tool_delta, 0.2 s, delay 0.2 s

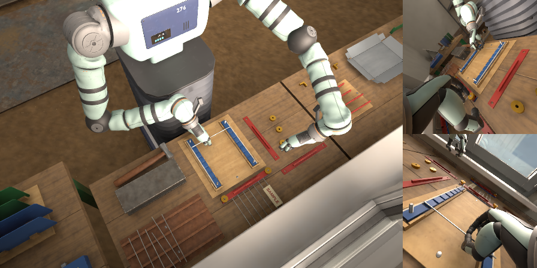R 18 982 437, 20 97 11, 52 -1 -85, 0, tips 15 33 90, 16 43 92, 5 38 53. L 320 903 372, 0 100 0, 94 0 33, 19, tips 14 -17 91, 14 -61 92, 5 -36 62. Base. Camera 1001, 0 90 43, 100 0 0

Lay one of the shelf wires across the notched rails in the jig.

R499501508500501499500t503518487i504483486m500500501 L500500500500500500499t500501500i500500500m500500500 B500500500
